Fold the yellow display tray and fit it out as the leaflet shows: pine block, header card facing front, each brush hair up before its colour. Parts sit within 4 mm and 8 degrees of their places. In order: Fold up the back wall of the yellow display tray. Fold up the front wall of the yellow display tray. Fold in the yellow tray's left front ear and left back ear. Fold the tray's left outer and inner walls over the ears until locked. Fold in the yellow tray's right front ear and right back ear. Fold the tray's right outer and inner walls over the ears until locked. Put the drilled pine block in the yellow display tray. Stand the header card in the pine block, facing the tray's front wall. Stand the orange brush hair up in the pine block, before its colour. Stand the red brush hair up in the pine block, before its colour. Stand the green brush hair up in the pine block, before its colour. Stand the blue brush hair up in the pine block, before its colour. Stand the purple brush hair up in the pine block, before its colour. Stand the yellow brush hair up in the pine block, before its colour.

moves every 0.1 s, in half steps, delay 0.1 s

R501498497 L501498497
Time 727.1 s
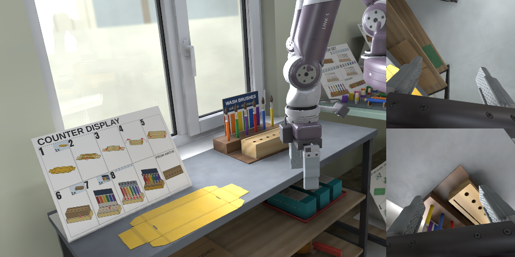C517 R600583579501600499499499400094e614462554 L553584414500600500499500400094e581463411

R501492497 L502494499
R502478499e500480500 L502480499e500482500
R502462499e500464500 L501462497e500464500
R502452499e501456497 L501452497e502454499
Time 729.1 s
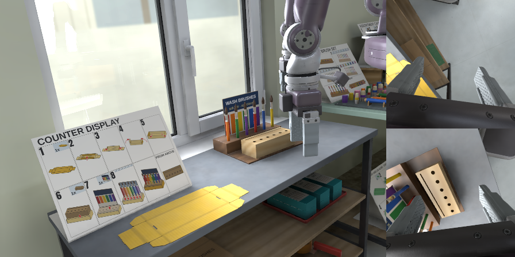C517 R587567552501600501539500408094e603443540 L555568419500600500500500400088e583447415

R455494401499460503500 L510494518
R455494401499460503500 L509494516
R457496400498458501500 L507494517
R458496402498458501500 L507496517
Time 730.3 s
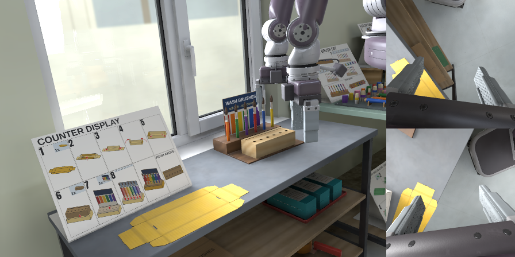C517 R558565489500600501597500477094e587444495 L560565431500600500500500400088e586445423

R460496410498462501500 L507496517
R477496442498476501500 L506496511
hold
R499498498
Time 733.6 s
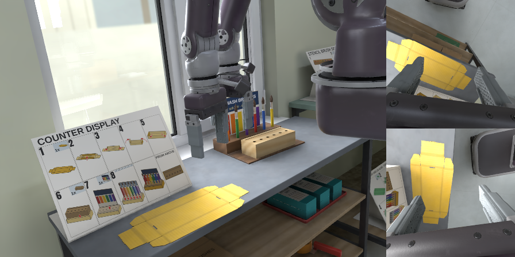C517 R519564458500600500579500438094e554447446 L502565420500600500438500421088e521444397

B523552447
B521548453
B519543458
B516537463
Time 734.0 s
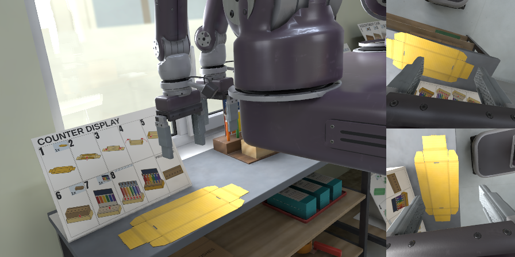C517 R511564457500600500569500428094e542447440 L489565422500600500428500431088e502444397

B513531469
B511526475
B508519481
B505512487
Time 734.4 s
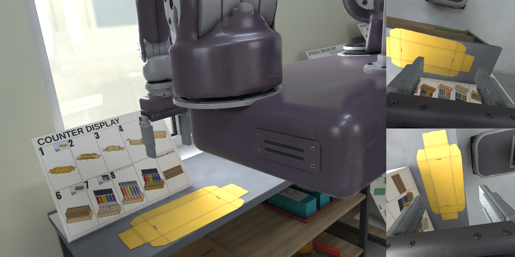C517 R505564458500600500561500421094e535447437 L480565425500600500421500439088e490444399

B502506495
hold
hold
hold
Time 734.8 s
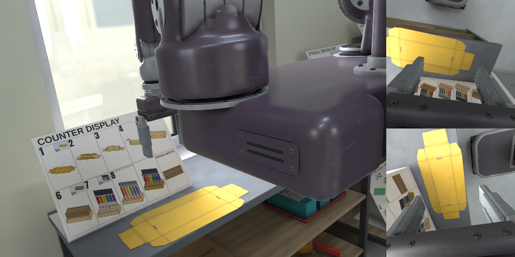C517 R505564458500600500560500420094e533447436 L479565426500600500420500440088e488444399

hold
hold
hold
hold
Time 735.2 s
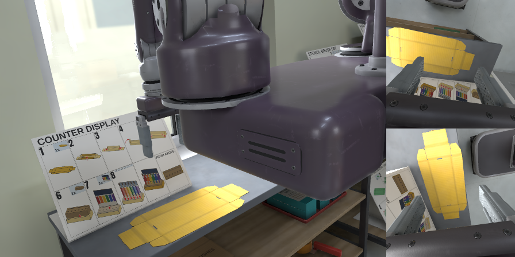C517 R505564458500600500560500420094e533447436 L479565426500600500420500440088e488444399

R490534509 L499534511
R480570521 L495570525
R475586527499502498500 L491584530500502500500
R473584528 L491582530
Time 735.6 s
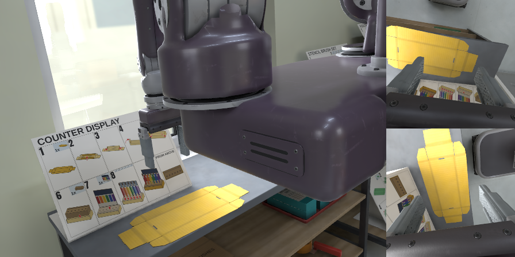C517 R502574461501600499560499420094e530454440 L478575430500600499420500440088e486451404

R474582525 L494580527
R476580523501502502500 L496580527
R476582524 L496580527
R476584524 L494582527503502501500
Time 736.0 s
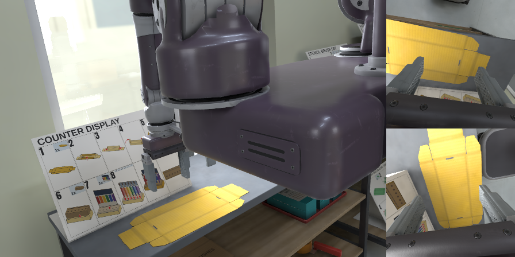C517 R496593467502600498559498419094e523473445 L476593436500600499419500441088e484469412

R474582525501500502500 L493582530
R476584524 L492582528
R485586518501502502500 L495582518
R490582509 L499580509
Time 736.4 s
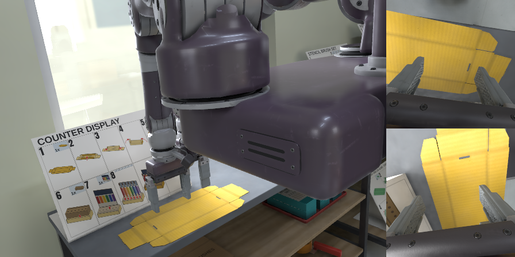C517 R490612473502600498559497419094e521495448 L474612443500600499419500441088e483488416

R497560503 L499558504
R500534500 L500532500
R499522498 L501522497
R499518498 L501518497
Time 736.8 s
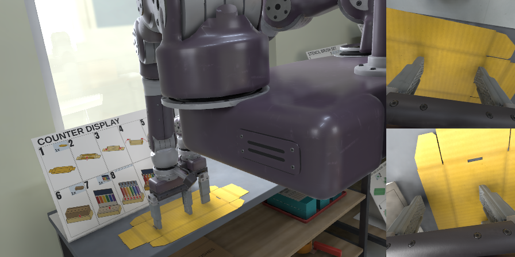C517 R490624473501600498558497419094e522511447 L474623444500600500419500441088e483502416

R502510499 L500510500
hold
hold
R503502501 L499512498
R505498503500500500500 L499518498
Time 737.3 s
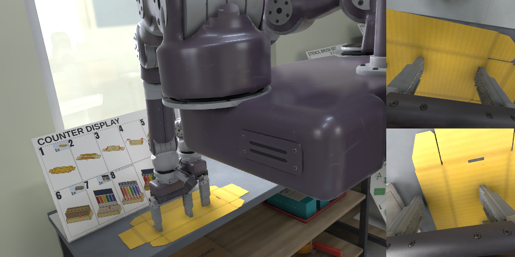C517 R489625473501600498558498419094e523514447 L474625444500600500419500442088e483504416

R510500497
R510500491
R506496492
R503492495
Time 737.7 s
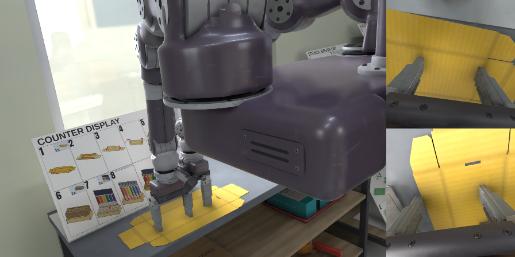C517 R491625473501600498558498418094e523513447 L474625444500600500419500442088e483505416

R498494501
R496498506
R494502506
R498508501
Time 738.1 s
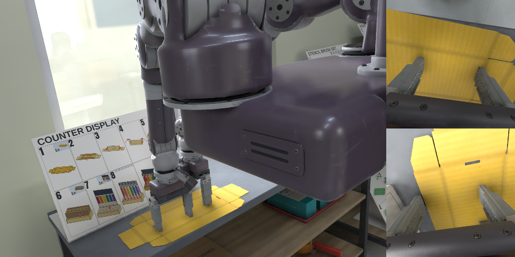C517 R491624473501600498558498418094e523513448 L474625444500600500419500442088e483505416

R504506494
R509500489
R507500489
R505500490
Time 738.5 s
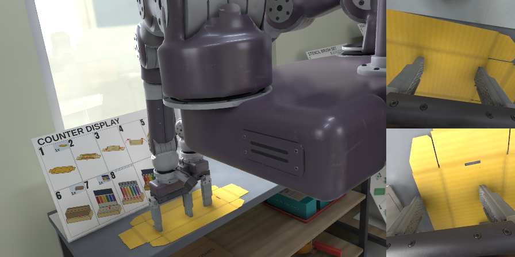C517 R491625473501600498558498418094e523513447 L474625444500600500419500442088e483505416

R505496490
R507494489
R507494489
R507494489
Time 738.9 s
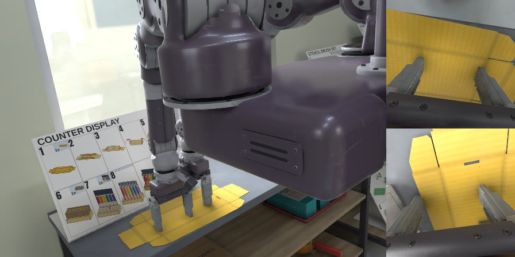C517 R491625473500600499558499418094e523511447 L474625444500600500419500442088e483504416

R507492489
R506492487
R506492487
R507492489
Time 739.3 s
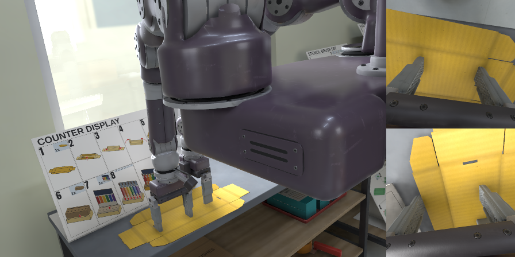C517 R491623472500600499558499418094e522508447 L474625444500600500419500442088e483504416

R503490497497500497500
R503490497
R503488495497500497500
R504486492
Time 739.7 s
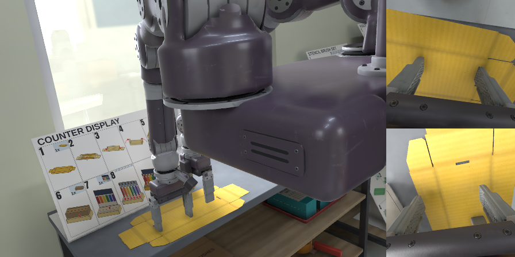C517 R493621470502600497558497418094e522506447 L474625444500600500419500442088e483505416

R506488492
R507488489
R508488487
R510488484
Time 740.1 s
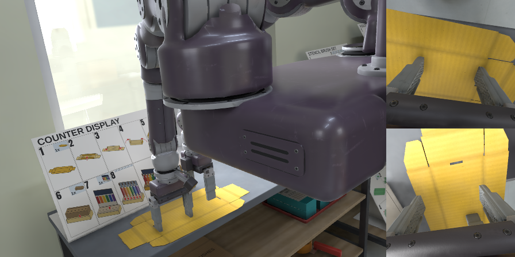C517 R494618468503600496558496418094e521502447 L474625444500600500419500442088e483505416

R511492482
R513496481
R515498481
R513502481
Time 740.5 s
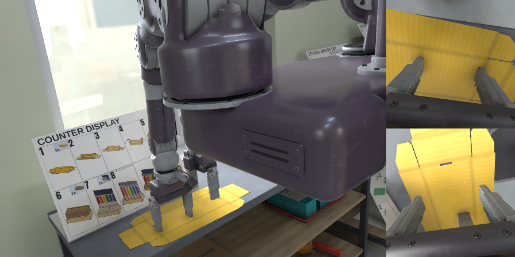C517 R497616464503600497558496418094e521498446 L474625444500600500419500442088e483505416

R512508484
R512514486
R510516486
R507516489
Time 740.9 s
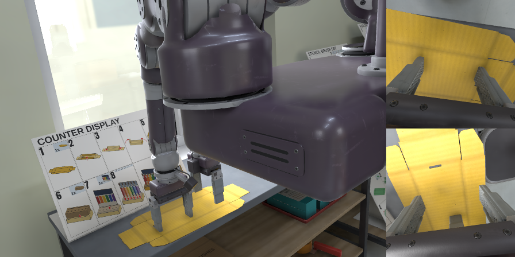C517 R500618460503600496558495418094e521497445 L474625444500600500419500442088e483505416

R504512492
R499506498
R491486511
R483466525
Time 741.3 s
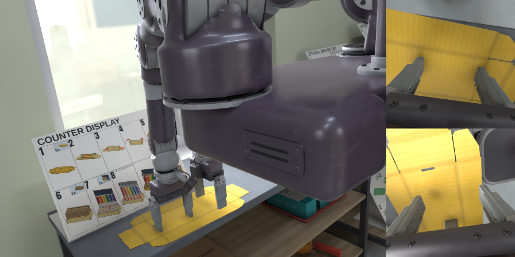C517 R501620458503600496558495418094e521499445 L474625444500600500419500442088e483505416

R481460527503500503500
R488468516508500506500
R514486479506500504500 L499504503
R535508447 L494492508
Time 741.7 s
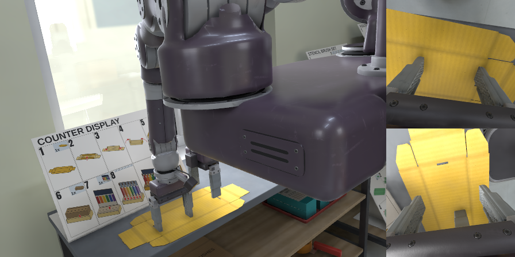C517 R498613463500600499558499418094e521493445 L474625444500600500419500442088e483505416

R532544456503500501500 L483490525
R518568477505500503500 L474492536
R507550489 L481500525
L493506511
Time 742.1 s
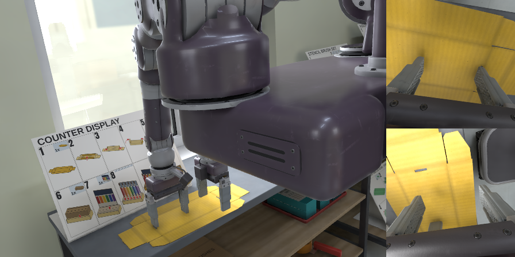C517 R503621455499600502558502418094e521497442 L470623449500600500419500441088e482506416

L500514500
R502498499 L501518497
L501520497
hold
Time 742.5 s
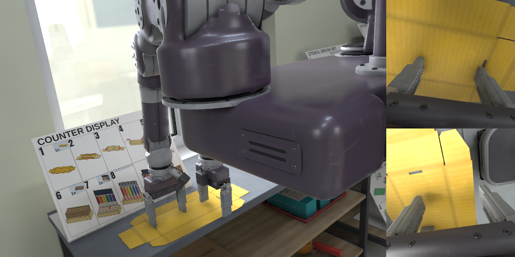C517 R504623454499600502558503418094e521499442 L469625451500600500419500441088e481509416

hold
hold
hold
hold
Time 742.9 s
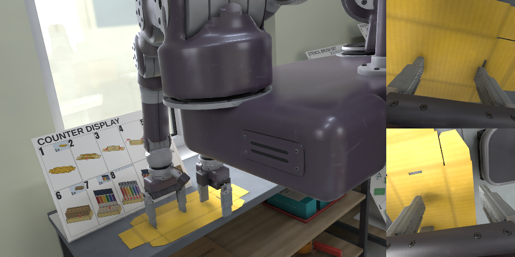C517 R504623455499600502558503418094e521499442 L469625451500600500419500441088e481509416

R499500503
hold
R499502503
hold
hold
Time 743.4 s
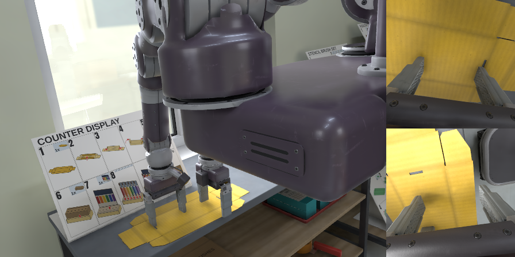C517 R504624455499600502558503418094e521500442 L469625451500600500419500441088e481509416

hold
R498486501497500499500 L503512495
R492476507495500497500 L503504495
R478482530 L503498495
R466492551 L506492492
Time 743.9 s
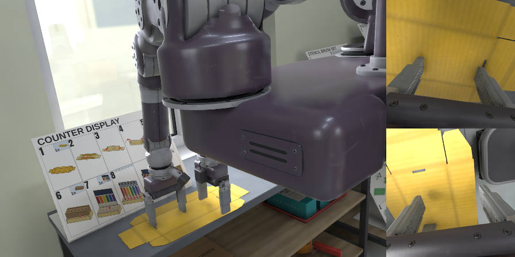C517 R503621456499600500558501418094e521498443 L469625451500600500419500441088e481508416

R460496559 L519490475
R460500557 L529494461
R464512552499500498500 L522500470
R471524541497500497500 L508506487
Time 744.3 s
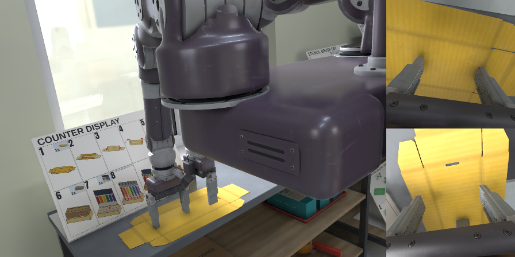C517 R494621468500600499558499418094e522503447 L473624446500600500419500441088e483504416

R484526522 L503514495
R497520505 L501520497
R501510497 L501520497
hold
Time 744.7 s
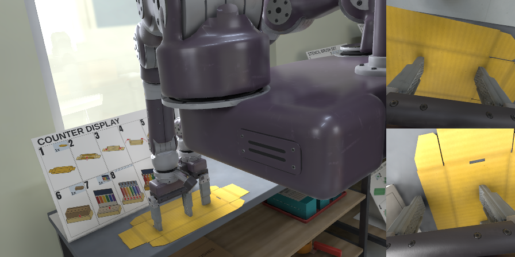C517 R490625474502600497558497418094e523514447 L474625445500600500419500441088e483505416

hold
R501504502
hold
R501504502497502499500
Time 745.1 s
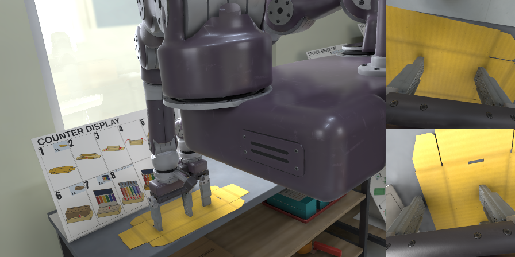C517 R490625473502600498558497418094e523515447 L474625445500600500419500441088e483505416

R501502502496502499500
hold
R501504502497500499500
hold
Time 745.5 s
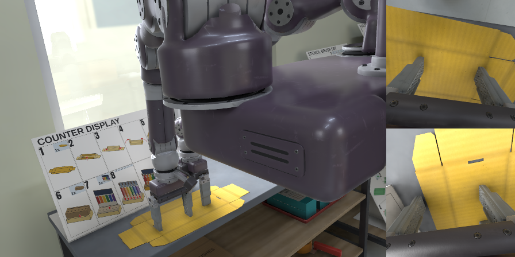C517 R490625473501600496557496418093e524515447 L474625445500600500419500441088e483505416

hold
R505504496500500500500
R510504491503500501500
R508498491
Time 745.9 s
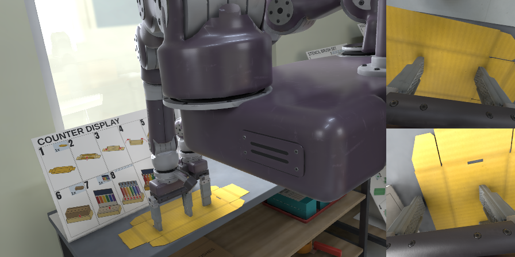C517 R490625473501600498558498418094e523515447 L474625445500600500419500441088e483505416

R504494494
R499496503
R496500508
R496504508
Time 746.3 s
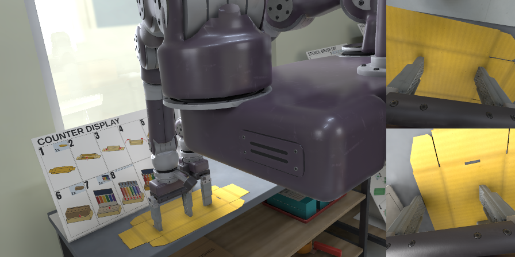C517 R491625473501600498558498418094e523513447 L474625445500600500419500441088e483505416

R499508503
R504506494
R508504487
R508502487
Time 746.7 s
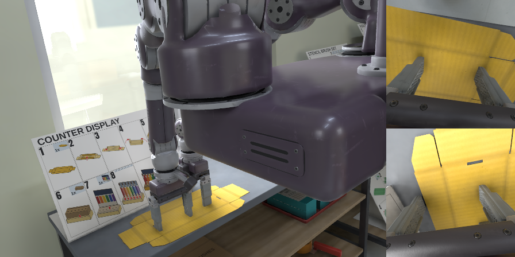C517 R491625473501600498558498418093e523514447 L474625445500600500419500441088e483505416

R506500492
R506498492
R506494492
R506492492
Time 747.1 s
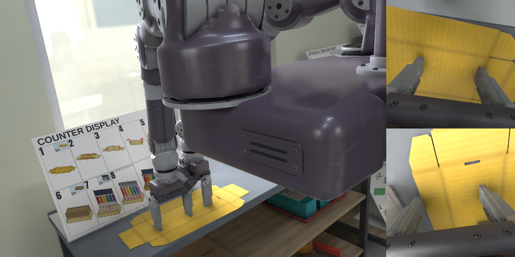C517 R491625472500600499557499418094e523512447 L474625445500600500419500442088e483505416

R508494491
R507494489
R507494489
hold
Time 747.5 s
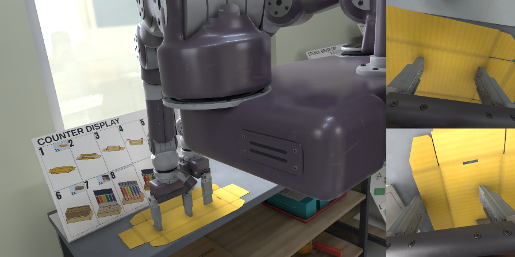C517 R491623472500600499557499418094e523510448 L474625445500600500419500442088e483505416

R506498492
hold
hold
R505498490
